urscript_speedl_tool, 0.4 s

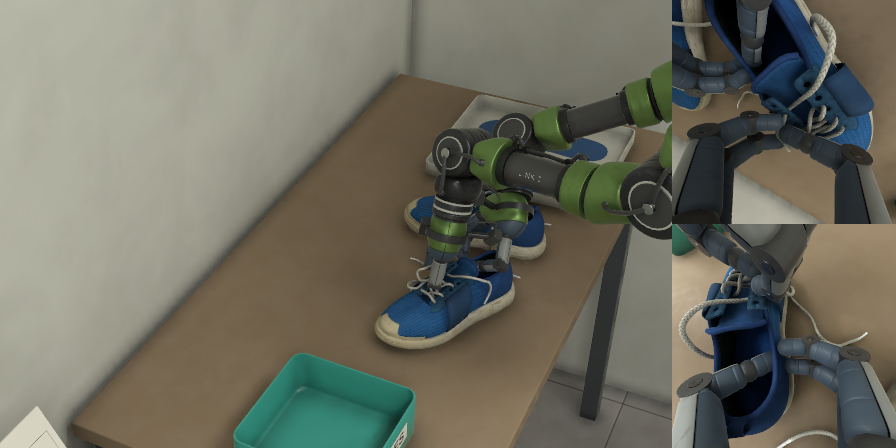R 202 1160 1465, -58 75 -33, -48 1 88, 1, tips 0 -13 126, 12 3 128, -12 7 130. L 149 1132 1424, -9 94 33, -18 31 -93, 0, tips 0 4 128, 12 -9 129, -12 -5 131. Base. Camera 1213, -1 59 81, 100 1 0

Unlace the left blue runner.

speedl(in_tool([0.000, 0.000, 0.000, 0.00, 0.00, 0.00]), a=5) # right
rq_move(255) # right
set_thumb([0.000, 0.000, 0.000]) # right
set_index([0.000, 0.000, 0.000]) # right
set_middle([0.000, 0.000, 0.000]) # right
speedl(in_tool([-0.010, -0.002, -0.028, 0.00, 0.00, 0.00]), a=5) # left
rq_move(254) # left
set_thumb([0.000, 0.000, -0.003]) # left
set_index([0.000, 0.004, -0.004]) # left
set_middle([0.000, 0.004, -0.003]) # left
set_base([0.000, 0.000, 0.000])
